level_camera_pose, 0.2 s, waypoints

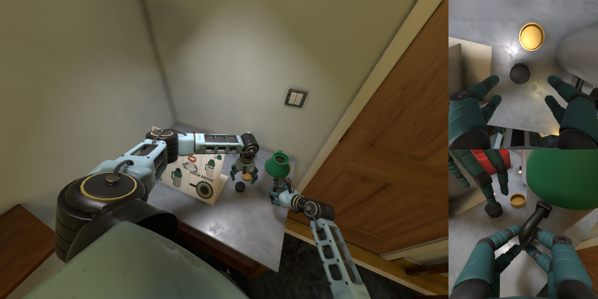R 227 622 344, -31 67 67, 90 0 43, 6, tips 19 -11 132, 19 11 131, -19 11 131, -19 -11 131. L 93 614 420, 0 100 1, 98 0 -21, 75, tips 19 46 131, 19 -46 131, -19 -45 131, -19 45 131. Base. Head 40 45. Camera 734, 0 71 70, 100 0 0
R557655336469567567590500543006t500500500i500500500m500500500r500500500 L523654355500600501598500479075t500500500i500500500m500500500r500500500 B500500500 E500500

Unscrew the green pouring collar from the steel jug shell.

Rt500499500 L526637355500600500595500468076i500499500r500501500
